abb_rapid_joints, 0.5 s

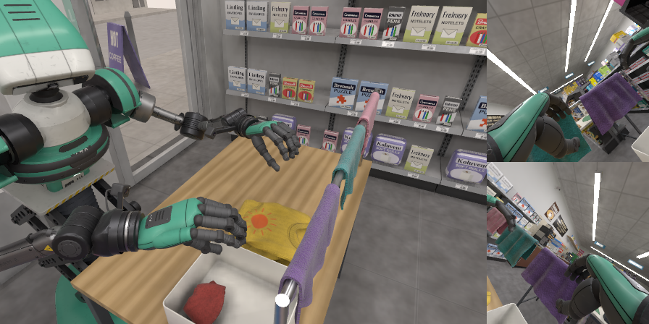R joints 81 49 -56 91 70 -23 6, 719 -137 297, 62 40 -68, 57 37 74, 45, tips 15 17 124, 21 77 125, 4 77 125, -12 77 122, -27 79 109. L joints 56 39 -29 100 43 -26 13, 707 144 284, 74 -38 -56, -51 25 -83, 46, tips 15 -16 124, 21 -77 126, 4 -77 125, -13 -77 122, -28 -80 110. Torso joints 171. Base. Camera 904 -418 666, -40 74 -55, 89 46 -2
T_ROB_R: MoveAbsJ [81.5,49.1,-56.0,90.8,69.8,-23.1,5.9], vmax, fine, tool0;
T_ROB_R: g_MoveTo 44.8;
T_ROB_R: Set_thumb [14.9,17.0,124.5];
T_ROB_R: Set_index [20.8,76.7,125.3];
T_ROB_R: Set_middle [4.0,76.9,125.2];
T_ROB_R: Set_ring [-12.4,77.4,121.8];
T_ROB_R: Set_little [-27.0,79.4,109.2];
T_ROB_L: MoveAbsJ [56.1,39.4,-29.0,99.7,42.8,-25.7,12.6], vmax, fine, tool0;
T_ROB_L: g_MoveTo 45.6;
T_ROB_L: Set_thumb [14.8,-16.3,124.3];
T_ROB_L: Set_index [21.4,-76.9,125.6];
T_ROB_L: Set_middle [3.6,-76.9,125.4];
T_ROB_L: Set_ring [-12.6,-77.3,121.6];
T_ROB_L: Set_little [-27.8,-79.5,109.6];
Set_torso [171.3];
Set_base [0.0,0.0,0.0];

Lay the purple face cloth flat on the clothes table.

T_ROB_R: MoveAbsJ [69.0,38.0,-40.0,89.4,29.3,-21.4,28.7], vmax, fine, tool0;
T_ROB_R: g_MoveTo 45.1;
T_ROB_R: Set_thumb [15.0,16.8,124.5];
T_ROB_R: Set_index [20.7,76.8,125.3];
T_ROB_R: Set_middle [4.0,76.7,125.2];
T_ROB_R: Set_ring [-12.5,78.0,121.7];
T_ROB_R: Set_little [-27.1,79.2,109.2];
T_ROB_L: MoveAbsJ [57.3,16.9,-23.7,91.4,14.3,-27.4,17.6], vmax, fine, tool0;
T_ROB_L: g_MoveTo 45.3;
T_ROB_L: Set_thumb [14.8,-16.6,124.3];
T_ROB_L: Set_index [21.4,-77.1,125.6];
T_ROB_L: Set_middle [3.6,-77.3,125.5];
T_ROB_L: Set_ring [-12.7,-77.5,121.5];
T_ROB_L: Set_little [-27.7,-80.2,109.6];
Set_base [-0.2,0.1,0.0];
